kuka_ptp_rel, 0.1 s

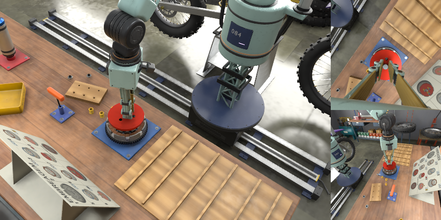R joints 2 51 84 0 45 58, 925 -37 127, 0 0 -100, 87 50 0, 21. Torso joints 167. Base. Camera 1454 472 960, -55 -37 -75, -61 79 6

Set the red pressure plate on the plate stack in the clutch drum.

PTP_REL {A1 0.03, A2 0.19, A3 0.01, A4 0.00, A5 -0.19, A6 -0.03}
GRIP(15.2)
